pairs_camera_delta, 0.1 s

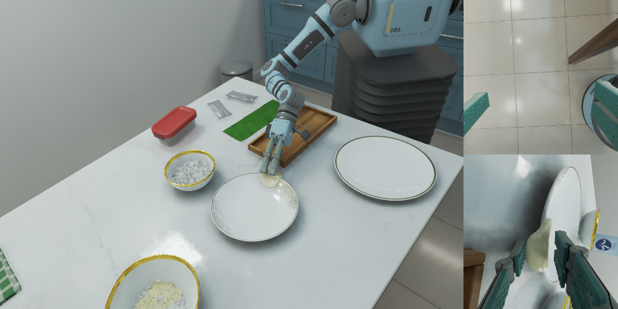R 112 46 917, -31 92 -23, -32 -33 -89, 36. L 827 16 823, -9 88 47, -67 -41 62, 120. Camera 1445, -12 -75 -65

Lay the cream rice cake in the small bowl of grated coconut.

R: position x=+2 y=-9 z=+0 rotation rx=-0.9 ry=-0.2 rz=+0.4 grip=-6 | L: position x=+0 y=+0 z=+0
